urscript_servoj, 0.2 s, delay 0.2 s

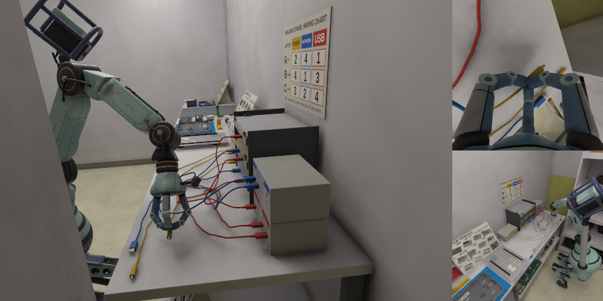R joints 30 14 99 -29 44 142, 431 -354 44, 0 -50 -86, -87 -42 25, 2, tips 0 -8 133, 8 5 129, -8 6 133. Torso joints 48. Base. Camera 536 -974 448, 8 95 -31, 99 -10 -6
servoj([0.5175, 0.2412, 1.7222, -0.5022, 0.7722, 2.4719])
rq_move(251)
set_thumb([0.000, -0.008, 0.133])
set_index([0.008, 0.005, 0.129])
set_middle([-0.008, 0.006, 0.133])
set_torso([0.048])
set_base([0.000, 0.000, 0.0000])

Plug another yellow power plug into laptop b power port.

servoj([0.5102, 0.0412, 1.8484, -0.4809, 0.7449, 2.3598])
rq_move(255)
set_thumb([0.000, -0.003, 0.129])
set_index([0.006, 0.004, 0.129])
set_middle([-0.001, 0.000, 0.128])
set_base([0.000, 0.000, -0.0002])
